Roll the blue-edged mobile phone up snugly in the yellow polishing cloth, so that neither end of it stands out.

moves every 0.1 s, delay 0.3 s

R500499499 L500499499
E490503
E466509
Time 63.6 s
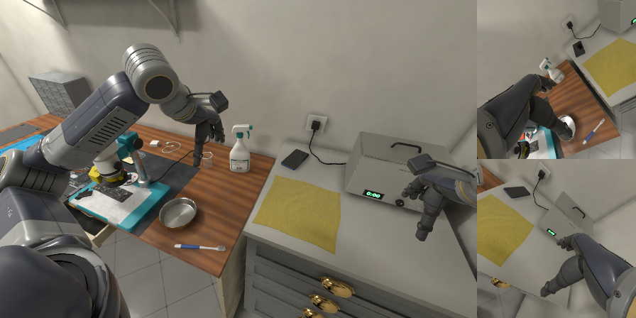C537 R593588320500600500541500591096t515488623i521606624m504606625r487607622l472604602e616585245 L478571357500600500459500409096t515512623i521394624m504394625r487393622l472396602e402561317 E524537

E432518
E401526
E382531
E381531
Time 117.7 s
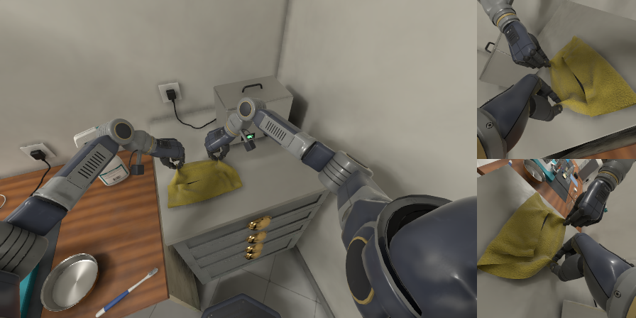C548 R479637373497598518402500479000t515539623i516554624m506545563r490543556l478542551e561597323 L443636362493598517407500463000t513461624i516447625m507455563r490457556l478458551e396589275 E480549

R508496474517501504500 L510496471516500506500
R508500473517500504500 L510501470516500506500
R508505473516500505500 L509506470516500505500
R508510474516500505500 L508511471516500505500e505528459
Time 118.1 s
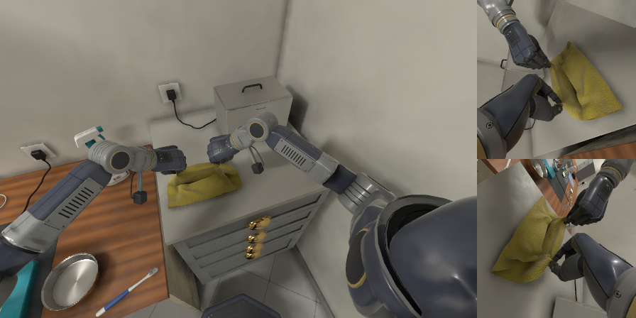C548 R481633364491590542402499480000t515539623i516554624m506545563r490543556l478542551e573604313 L446631352484590540408500462000t513461624i516447625m507455563r490457556l478458551e388594262 E480549

R507514477517500504500e506525444 L507516475517500505500e512530456
R505516480516500504500 L507519479516500505500
R504514485512500504500 L506517484513500505500
R503511490509500503500 L504513489509500504500
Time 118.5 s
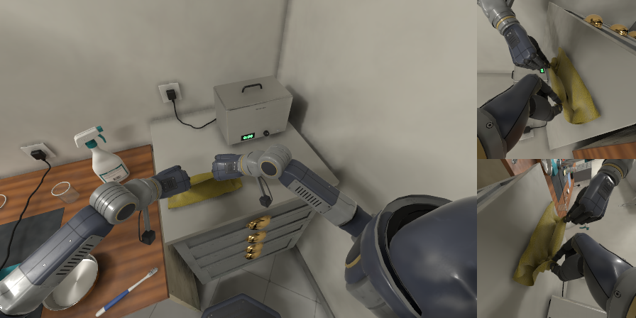C548 R485635353485575564402497480000t515539623i516554624m506545563r490543556l478542551e579617292 L450634340477576561408503462000t513461624i516447625m507455563r490457556l478458551e387606244 E480549

R503507495505500501500t501505498i501494497m500500502r500499502l500499501 L501508494505500502500t503492496i502508496m500500502r500501502l501501501
R503503497t500489501i499510501m500499504r500499504l501498506e502499495 L499503497t502509500i499490500m500501504r500501504l501501503
R504500497499500500500t500478501i499522501m500499509r500497507l501498505e502499498 L498500496499500500500t502521501i499478500m500503508r500503507l501502504
R505499495497500499500t500477502i499523502m500499505r500498507e504498499 L497499493497500499500t501523501i498475500m499501508r500502507l501502506
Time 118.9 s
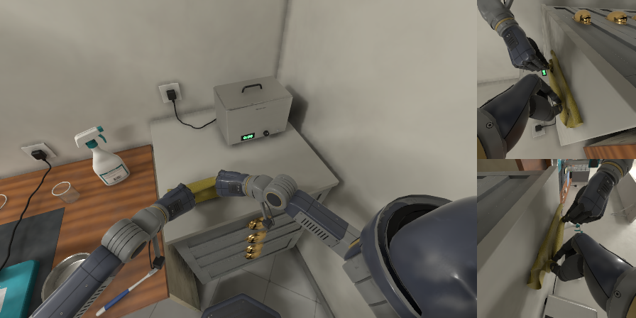C548 R486640349481563576402496480000t515539623i516554624m506545563r490543556l478542551e581622273 L451640335473563573407504462000t513461624i516447625m507455563r490457556l478458551e395617228 E480549

R507499492496500498500t499486501i499514501r500499505l500500502e505497500 L499499489495500498500t500515500i499484500r500501505
R508499489494500498500m500500504r500500502l500500502e506496499 L500499486494500498500t500506500m500499504r500499503l500501504
R509499485491500498500t500499500r500500502e506496499 L501499482492500498500r500500502
R510499482490500497500l500500502e506496500 L502498479490500497500t500502500i500498500r500500501
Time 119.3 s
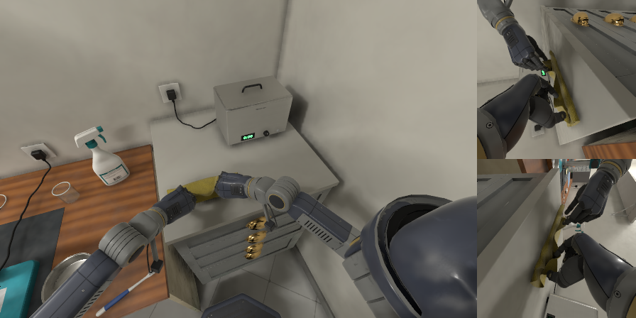C548 R488641347482564575402496480025t515519624i515575626m506544570r490540564l479539556e583621271 L451641333474564572407504462025t515481624i515425625m506457572r490460564l479461557e395616225 E480549

R508498481490499498500t500493500i500507500e506496500 L503498480490500497500t500507500i500493500
R506497484490499498500 L504497484491500496500
R503490491489500498500 L503490491489500495500
R499482498486500498500 L501482500487501494500
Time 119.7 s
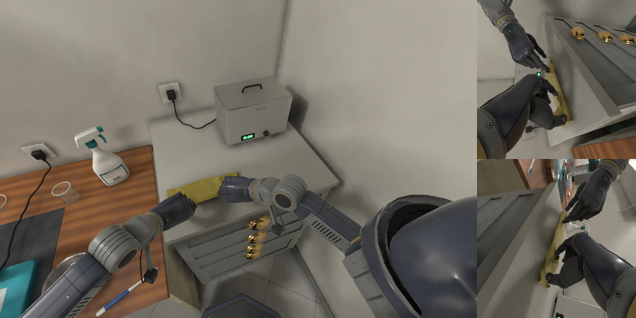C548 R491641341484572567402497480029t515516624i515577626m506544574r490540566l478539558e585619271 L451641325476572565408503462030t515484624i515422625m507457574r490460566l479461560e391613224 E480549

R494480510485499497500 L499479514486501494500
R489483522485499497500 L497482526486501493500
R485491531486499498500 L496491536487501493500
R482500535487499499500 L495501542489501494500
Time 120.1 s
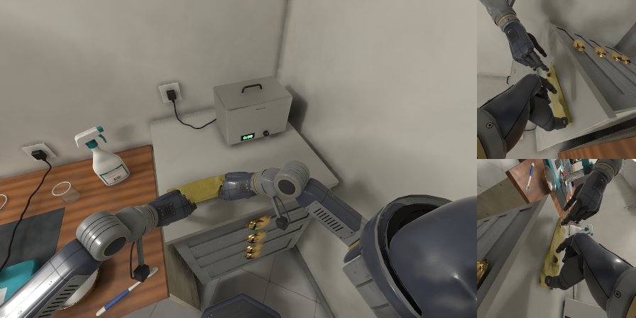C548 R492636338486585551402496480039t515510624i515584626m506544574r490540566l478539559e584619277 L452636322483585550407504462040t515491624i515416625m507457574r490460566l479461560e387609231 E480549

R481505535488500499500 L495505543490501495500
R482506533490500499500 L495506541490500495500
R486505526492500499500 L497505532492500496500
R491503518495500499500 L498504522495500497500
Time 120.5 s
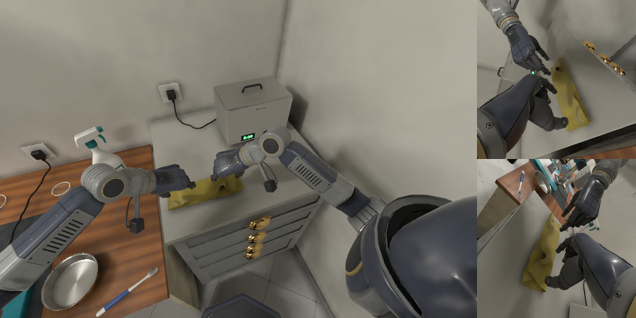C548 R486633348488594533402495479039t515510624i515584626m506544574r490540566l478539559e578612301 L451633336491594534407505463040t515491624i515416625m507457574r490460566l479461560e385600250 E480549

R496501509498500500500e494492511 L498502510
L499500501
hold
hold
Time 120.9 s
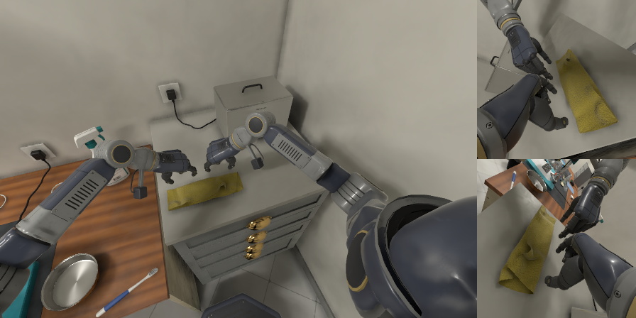C548 R480636360490598519402494479039t515510624i515584626m506544574r490540566l478539559e569605313 L450636350497598521407506463040t515491624i515416625m507457574r490460566l479461560e391596264 E480549

R500510495 L503510495500500499500e500503497
R501520490500500501500 L506519491
R503518484500500502500 L507517486501500499500
R506510480 L507510481501500498500
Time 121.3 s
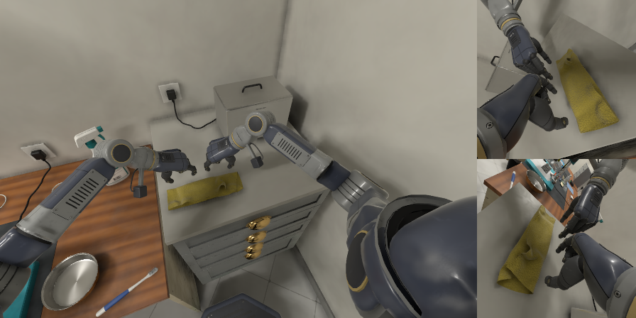C548 R480636361490598519402494479039t515510624i515584626m506544574r490540566l478539559e569604314 L449636351497598522408506462040t515491624i515416625m507457574r490460566l479461560e391596265 E480549

R507505479500500501500 L508505478
R507503480 L507503478501500499500
R511501484 L501502479
R515501489499500501500 L494501480
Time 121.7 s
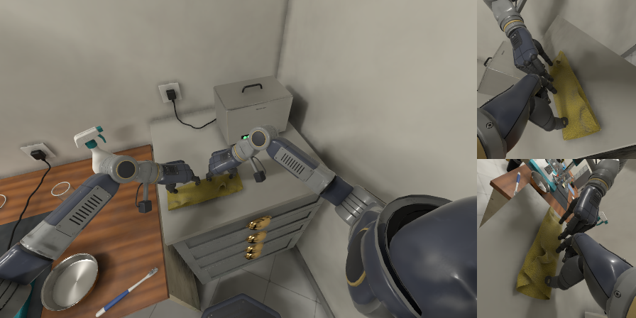C548 R481643353488597519402492479039t515510624i515584626m506544574r490540566l478539559e571610307 L453643344500598522408508462040t515491624i515416625m507457574r490460566l479461560e391601259 E480549

R519501496 L487501484e492500483
R522500501 L482500488
R523500503500499499500 L479500489
R522500504i500499499e510496497 L479500489t501501500i501502501
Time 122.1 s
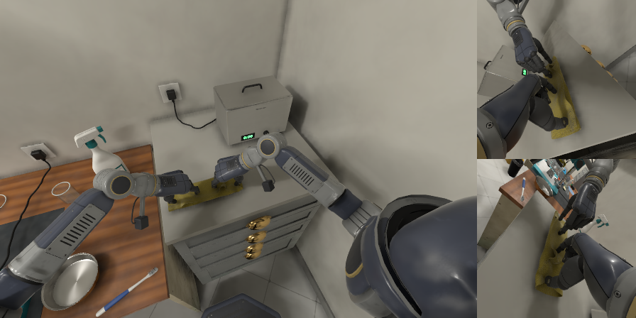C548 R487644348486597518403490480039t515510624i515585626m506544574r490540566l478539559e575614300 L452644336501597523408510463040t514491624i515414625m507457574r490460566l479461560e389605251 E480549

R522500505500500498500e510494498 L479501490499500502500
R521499505501500497500e508495498 L479500491t501502500i501503500
R521494506e508494500 L479495491499500502500t500499500i501502500
R520488505500500498500 L479489492499500502500t500492500i501507500m500500499r500500499l500500499
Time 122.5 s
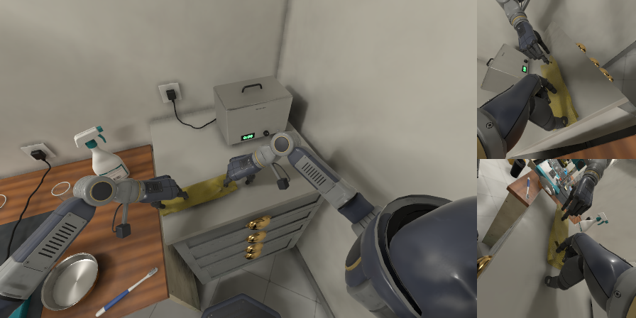C548 R497644350487597518403491479039t515509624i515584625m506544574r490540566l478539559e579614296 L443644331501597523408509463040t515490624i515414625m507457574r490460566l479461560e386604244 E480549

R516482504 L483483494t499500500i500501500m499500500r499500500l500499500
R513481503 L488481495i499500500r499500500
R508488501 L493487496t500504500r500500501
R503495500 Lr501500500
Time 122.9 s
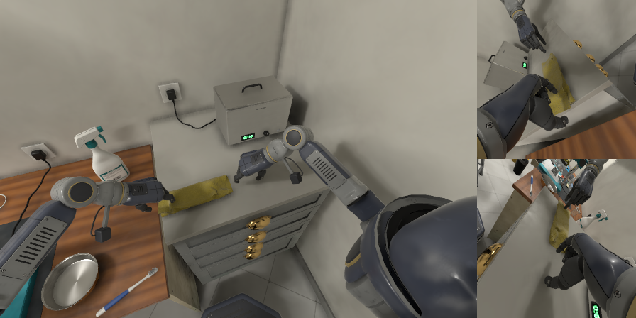C548 R506641352490598519402494479039t515509624i515584625m506544574r490540566l478539559e583612295 L434641328498598522408507462035t515487624i516417626m507456574r490460566l479461559e383603239 E480549

Lm501500500l500501500
hold
R500498499t500496500i500504501 L500498499t500505500i500496500
R501489496500502500500t500488500i500513501 L499489496500499501500t500513500i500487500
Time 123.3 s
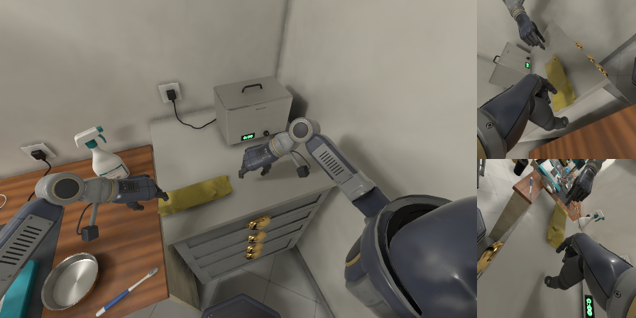C548 R509636353490598519402494479039t515509624i515584625m506544574r490540566l478539559e585609296 L431637327498598522408507462039t515490624i515416626m506457574r490460566l478460560e382601238 E480549

R502479491500503500500t500481499i500517500 L497478490500497500500t500520499i501481499
R506474481500507500500t501483499i501516498 L491473479500493500500t500517498i501484498e491490481
R510472471500510500500 L487472468499489500500
R511473466500512500500t500496499e512501479 L485473463499488500500t500503499
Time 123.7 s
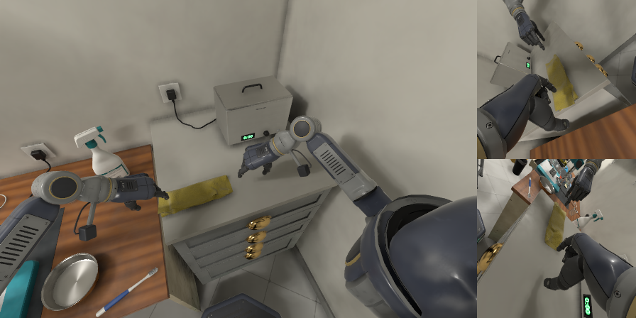C548 R509633352491598519402494481052t515501625i515594626m506544574r490540566l478539559e585609296 L431633326497598521408506461052t515499625i515407626m507456574r490460566l478461560e381600237 E480549

R510475467499512500500 L485475464500489499500
R509481475499509500500 L488481472499491499500
R506487483499506500500 L492487481499493500500
R503494491499503500500 L496493491
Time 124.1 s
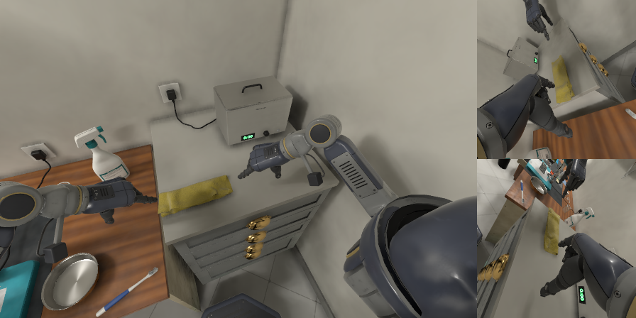C548 R513621340494598520400494496071t515488623i516604624m506544574r490540566l478539559e590609289 L425621313494598521415506447071t515512623i516396624m507456574r490460566l478461560e378597225 E480549

L499498497
hold
hold
hold
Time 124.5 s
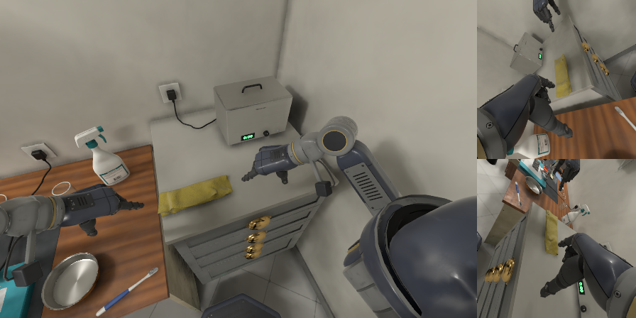C548 R515617334495598520400494504071t515487623i516604624m506544574r490540566l478539559e592610285 L422616306493598520420506440071t515512623i516396624m507456574r490460566l478461560e378596216 E480549

R501499499
hold
hold
hold
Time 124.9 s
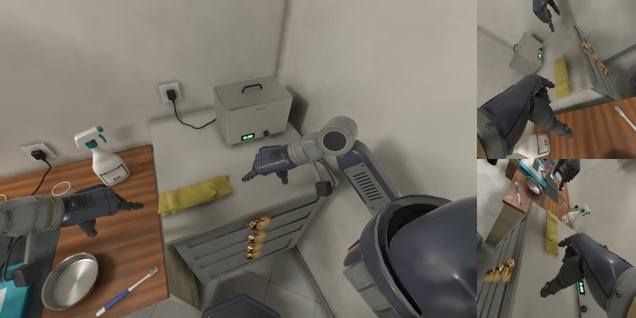C548 R515617334495598520400494504071t515487623i516604624m506544574r490540566l478539559e592610284 L422617306493598519420506441071t515512623i516396624m507456574r490460566l478461560e378596215 E480549

hold
hold
hold
hold
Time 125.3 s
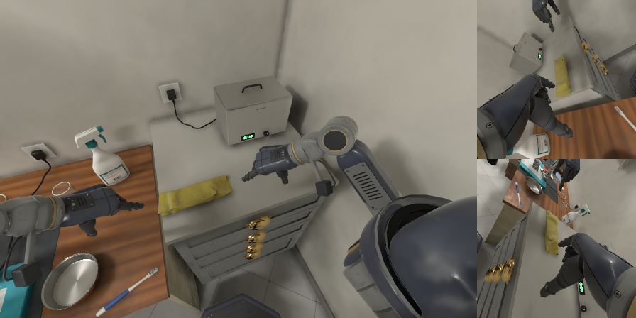C548 R515617334495598520400494504071t515487623i516604624m506544574r490540566l478539559e592610284 L422617306493598519420506441071t515512623i516396624m507456574r490460566l478461560e378596215 E480549

done
